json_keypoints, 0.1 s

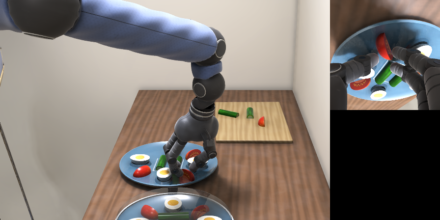R 657 -444 885, -15 31 -94, -99 -9 13, 20, tips 0 -22 176, 15 21 178, -15 20 178. Base. Camera 368 -1653 1529, 18 91 -36, 98 -20 -3
{"arm": {"points": [674.3, -481.3, 997.9, 676.6, -442.3, 882.7, 636.9, -445.8, 887.7], "thumb": [0.0, -22.0, 176.1], "index": [15.2, 21.1, 178.2], "middle": [-15.2, 20.2, 178.0]}, "base": [0.0, 0.0, 0.000]}

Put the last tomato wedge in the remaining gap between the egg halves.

{"arm": {"points": [676.5, -476.2, 1020.4, 681.1, -439.2, 904.5, 640.8, -441.5, 909.3], "thumb": [0.0, -22.1, 176.1], "index": [15.2, 20.9, 178.2], "middle": [-15.2, 20.7, 178.1]}}
